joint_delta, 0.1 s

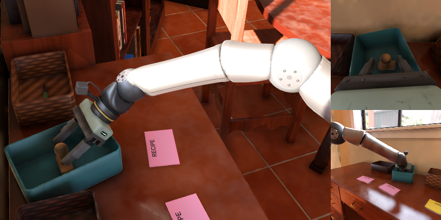R joints 53 54 5 64 63 40 -93, 651 -507 65, 82 0 -58, -1 -100 -1, 66. Torso joints 388. Camera 726 172 740, -34 -68 -65, -89 45 0

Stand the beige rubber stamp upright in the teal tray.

R502491499506498504502500
